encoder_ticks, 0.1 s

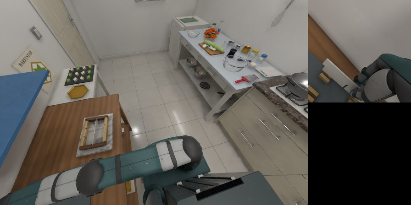R joints -90 75 38 21 -6, 46 821 50, 6 15 -99, -8 99 15, 0, tips 15 40 125, 24 53 126, 7 54 126. Torso joints 652. Base. Camera 10 155 753, 56 -15 -81, -25 -97 0
1022,2902,2484,2286,1983,0,15,40,125,24,53,126,7,54,126,652,0,0,2048

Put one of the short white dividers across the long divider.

1016,2808,2644,2190,1977,0,16,48,122,23,49,124,7,50,124,652,0,0,2048
